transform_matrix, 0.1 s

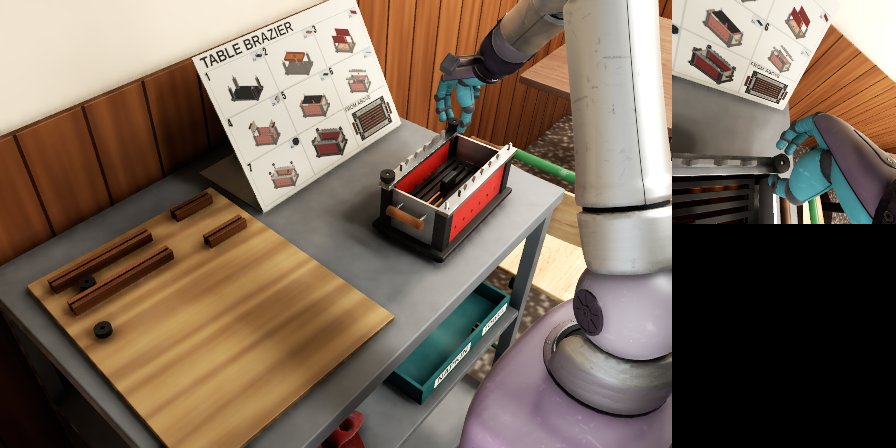R 530 -339 128, 0 0 -100, 93 -36 0, 34, tips 15 22 124, 23 71 125, 6 71 125, -10 41 62, -22 40 56. Base. Camera -28 526 738, 54 -53 -65, -71 -71 0
matrix: 0.357 0.934 -0.003 0.530 0.934 -0.357 0.002 -0.339 0.001 -0.003 -1.000 0.128; gripper: 0.034; thumb: 0.015 0.022 0.124; index: 0.023 0.071 0.125; middle: 0.006 0.071 0.125; ring: -0.010 0.041 0.062; little: -0.022 0.040 0.056
base: 0.000 0.000 0.000

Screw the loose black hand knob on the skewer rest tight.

matrix: -0.041 0.999 0.005 0.531 0.999 0.041 0.000 -0.341 0.000 0.005 -1.000 0.129; gripper: 0.033; index: 0.023 0.072 0.125; ring: -0.010 0.041 0.063; little: -0.021 0.040 0.058
